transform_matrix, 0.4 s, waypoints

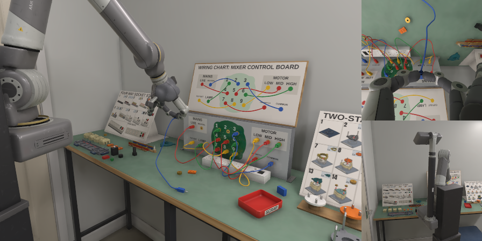R 454 -327 223, 51 -12 -85, 32 95 6, 4, tips 0 -16 159, 30 126 155, 0 12 161, -30 126 156. Base. Camera -404 -715 416, 90 39 -22, 39 -92 -1
matrix: -0.795 0.322 0.515 0.454 0.303 0.945 -0.123 -0.327 -0.526 0.058 -0.848 0.223; gripper: 0.004; thumb: 0.000 -0.016 0.159; index: 0.030 0.126 0.155; middle: 0.000 0.012 0.161; ring: -0.030 0.126 0.156
base: 0.000 0.000 0.000

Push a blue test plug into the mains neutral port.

matrix: -0.803 0.298 0.517 0.540 0.279 0.953 -0.116 -0.340 -0.527 0.051 -0.848 0.155; gripper: 0.000; thumb: 0.000 -0.001 0.149; index: 0.030 0.126 0.156; middle: 0.000 -0.010 0.147; ring: -0.030 0.126 0.155
